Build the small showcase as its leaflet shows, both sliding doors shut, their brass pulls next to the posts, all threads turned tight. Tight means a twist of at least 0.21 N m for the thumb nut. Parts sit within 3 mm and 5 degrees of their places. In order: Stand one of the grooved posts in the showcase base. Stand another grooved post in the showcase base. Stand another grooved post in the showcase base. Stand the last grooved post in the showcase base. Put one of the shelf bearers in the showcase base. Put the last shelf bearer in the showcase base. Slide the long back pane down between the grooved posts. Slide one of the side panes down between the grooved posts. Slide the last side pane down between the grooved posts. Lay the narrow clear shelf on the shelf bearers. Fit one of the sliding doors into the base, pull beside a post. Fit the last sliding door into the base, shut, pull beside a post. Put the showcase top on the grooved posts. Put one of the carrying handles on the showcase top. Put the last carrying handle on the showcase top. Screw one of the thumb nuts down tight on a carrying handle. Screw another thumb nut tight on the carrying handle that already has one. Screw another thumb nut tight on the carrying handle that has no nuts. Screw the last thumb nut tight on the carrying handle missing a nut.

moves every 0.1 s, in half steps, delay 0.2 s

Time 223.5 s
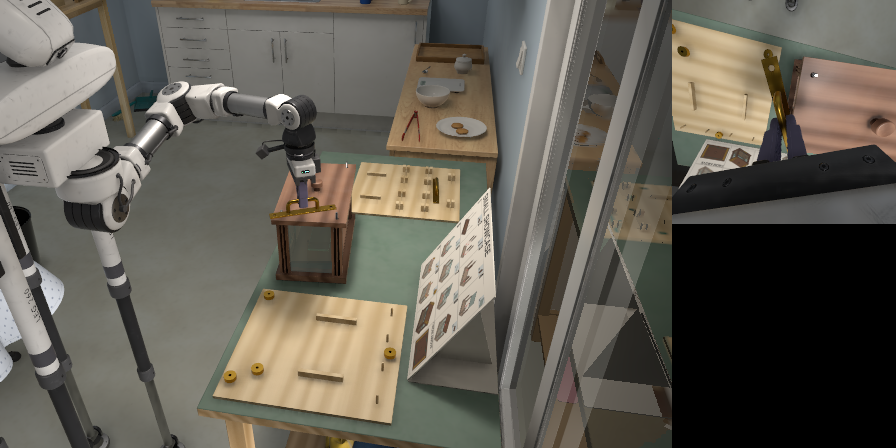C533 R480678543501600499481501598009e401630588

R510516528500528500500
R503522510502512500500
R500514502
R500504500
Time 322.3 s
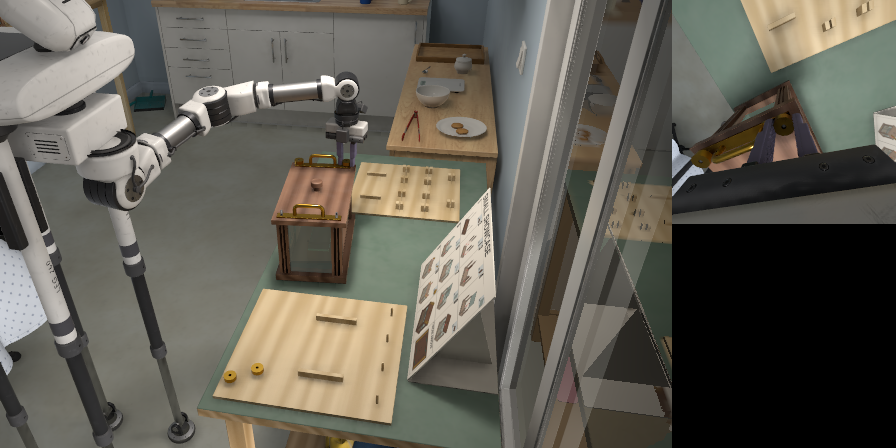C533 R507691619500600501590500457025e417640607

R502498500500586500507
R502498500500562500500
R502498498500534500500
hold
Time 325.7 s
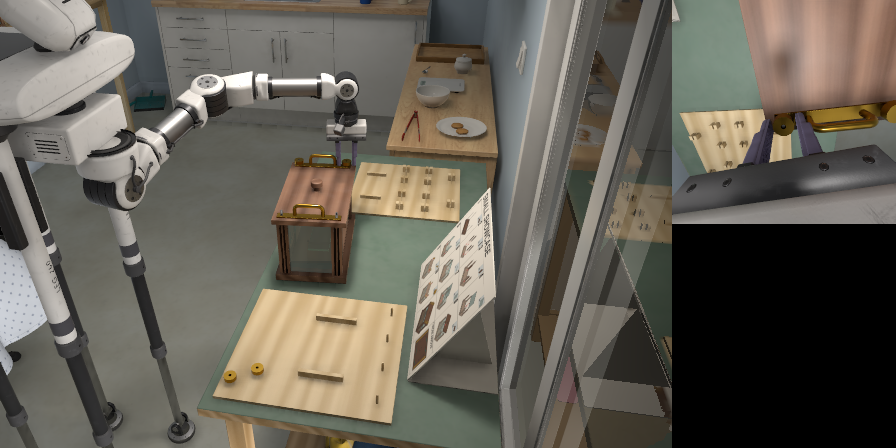C533 R507691619501600500400501491032e417632605

R500500498500392500500
R500498500500394500482
R502500500500414500500
R502500500500438500500
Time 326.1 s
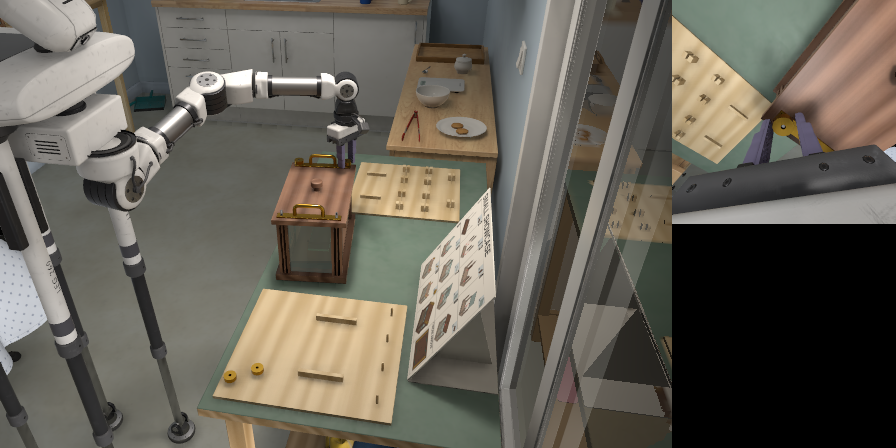C533 R507691619501600501439501421032e417630604

R500500500500466500500
R500500498500492500500
R500500500500514500500
R500500500500536500500
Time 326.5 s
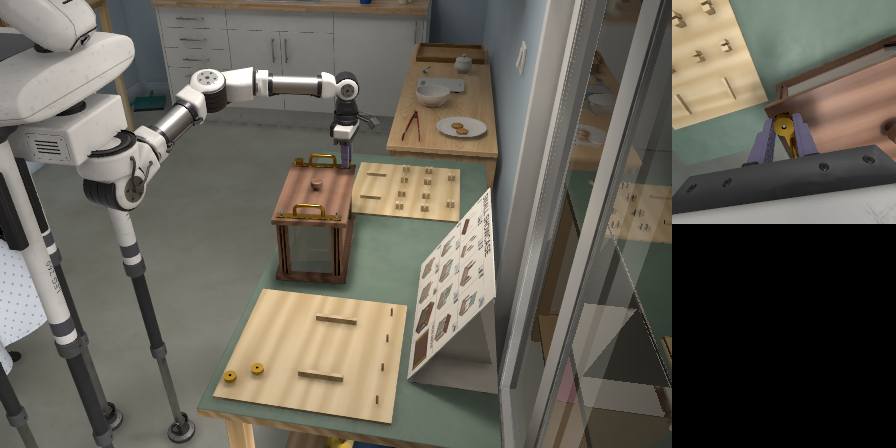C533 R507691619501600501474501404025e417628604

R498500500500568500500
R498500500500594500500
R498500500500606500500
R498500500500608500500
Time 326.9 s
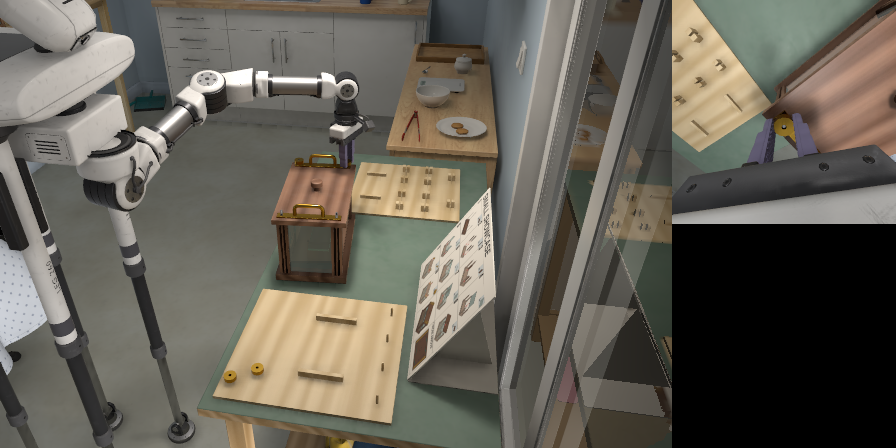C533 R507691619501600501440501420025e417629604

R498500500500608500500
R498500502500608500500
R500500502500608500500
R500500502500608500500
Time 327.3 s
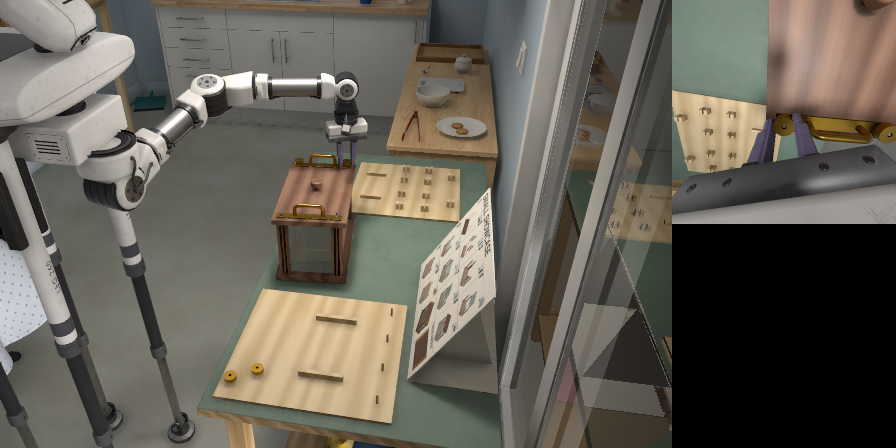C533 R507691619501600500402501479025e417632605

R500500502500608500500
R500500502500608500500
R500500502500608500500
R502500502500608500500
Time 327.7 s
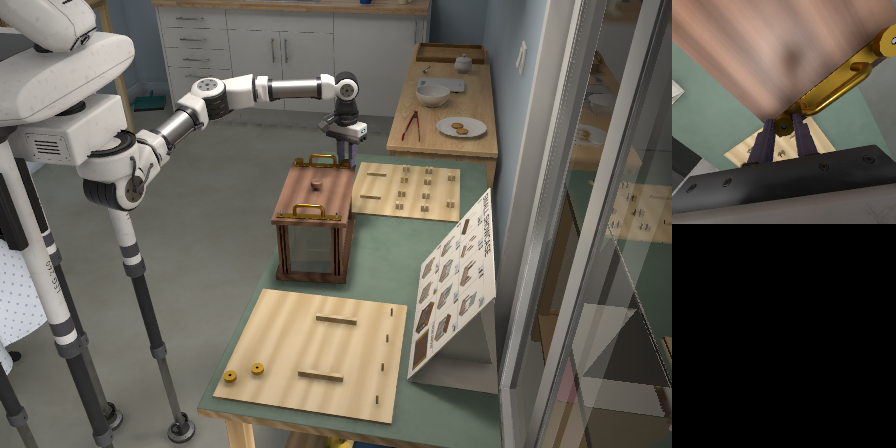C533 R507691619501600500424500566025e417634606

R502500502500608500500
R502500502500608500500
R502500502500608500500
R502500502500608500500
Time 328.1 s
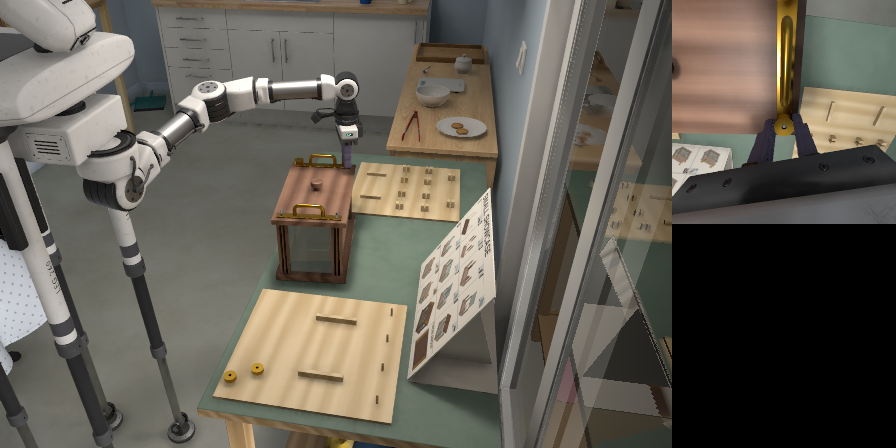C533 R507691619500600500496500600025e417636606

R502500502500608500500
R504500500500608500500
R504500500500610500500
R504500500500610500500
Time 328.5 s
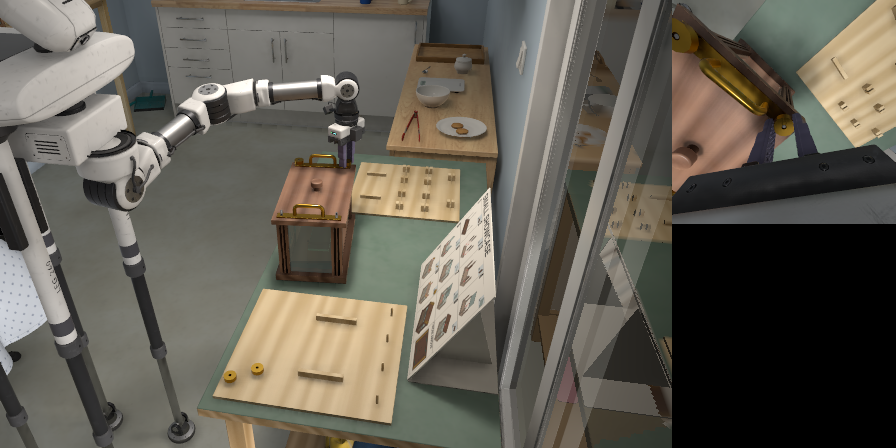C533 R507691619500600500571500571025e417638606

R502500500500608500500
R502500500500608500500
R502500498500608500500
R502498498500608500500
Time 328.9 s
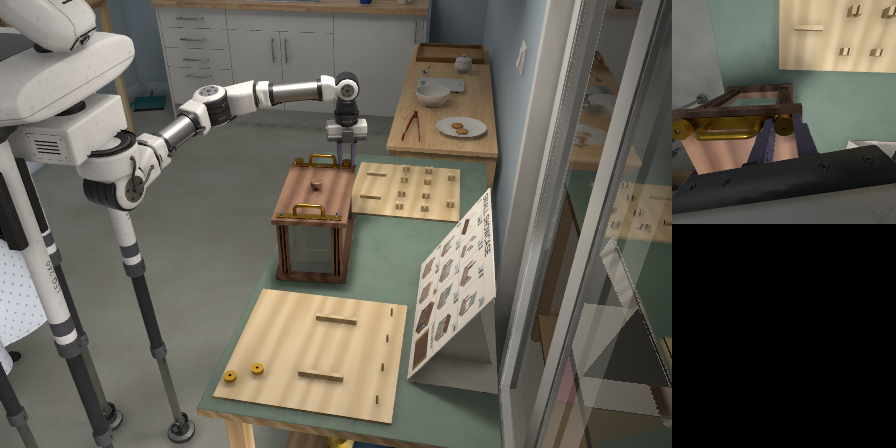C533 R507691619500600501600500496025e417639607

R502498498500610500500
R502498498500606500510
R500498498500586500507
R500498498500562500500
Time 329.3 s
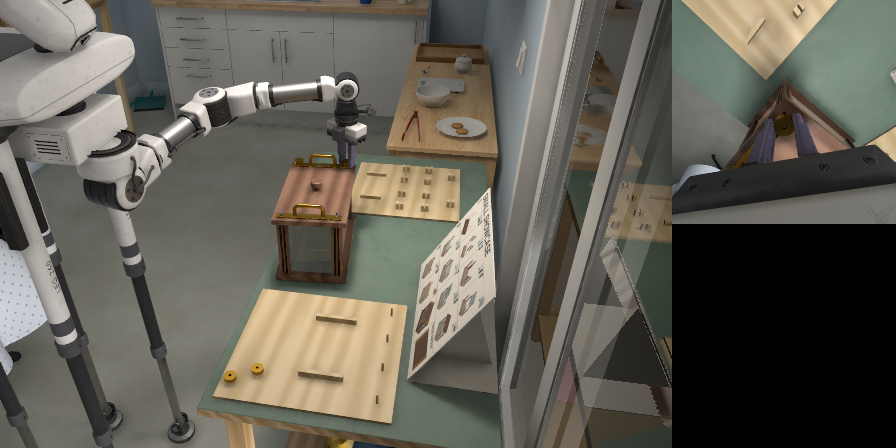C533 R507691619500600501565501424025e417640607

R500498498500534500500
hold
hold
hold
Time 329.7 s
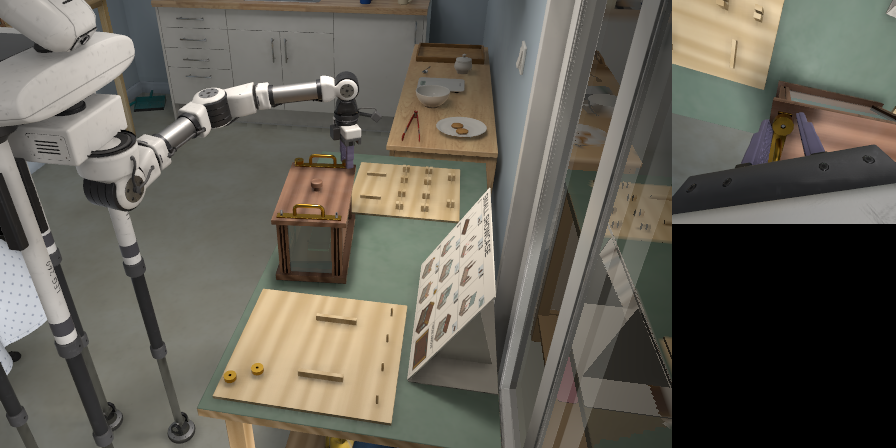C533 R507691618501600501532501405032e417641607

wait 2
R500502500500484500500
R500502500500464500500
R500502500500436500500
R500500500500412500500
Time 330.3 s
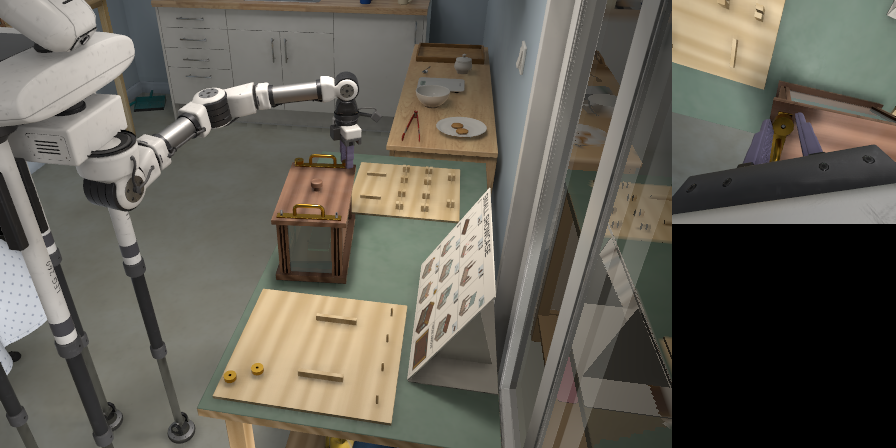C533 R507691618501600501536501407032e417641607

R502500502500400500500
R502500502500398500500
R500500500500398500500
R498500500500396500500
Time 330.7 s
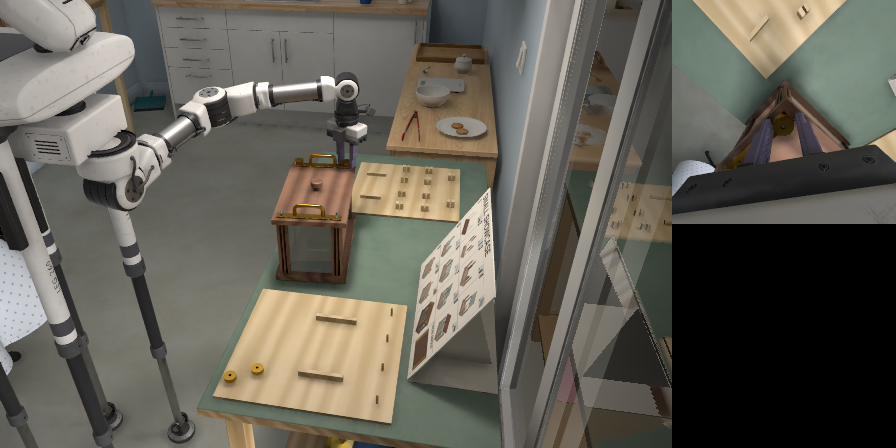C533 R507691619500600501583500444032e417640607

R500500502500396500500
R500500502500398500500
R500500500500398500500
R500500500500398500500
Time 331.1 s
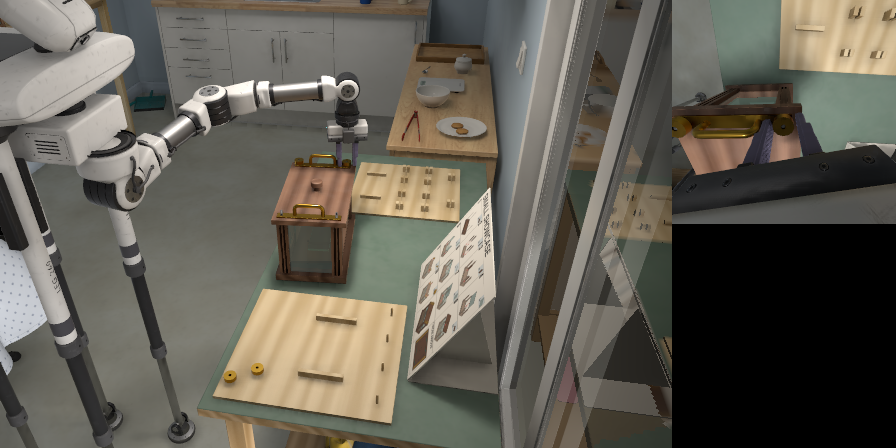C533 R507692619500600501598500519032e418639606

R500500500500396500500
R498500500500396500500
R498500502500398500500
R500500502500398500500
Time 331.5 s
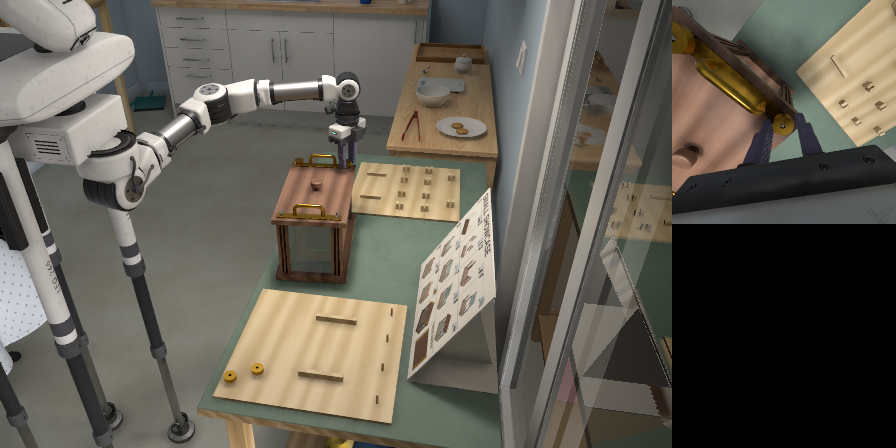C533 R507692619500600500565500576032e418638606

R500498500500398500500
R500500498502398500500
R498500500502396500500
R498500500500396500500
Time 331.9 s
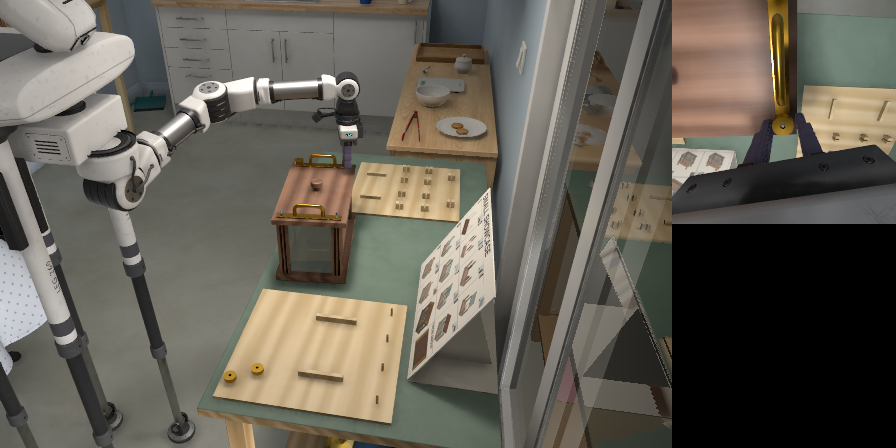C533 R507691619500600500483500598032e418636606

R500500500500398500500
R500500498500398500500
R500498498500398500500
R500500500500398500500
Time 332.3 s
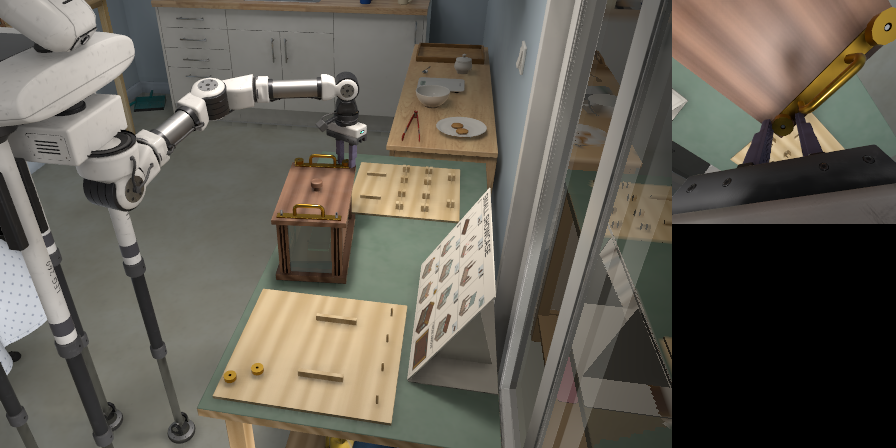C533 R507692619500600500424500565032e417634605

R500500500500398500500e498496500
R500500500500396500500
R500500500500396500500
R502500498500402500482
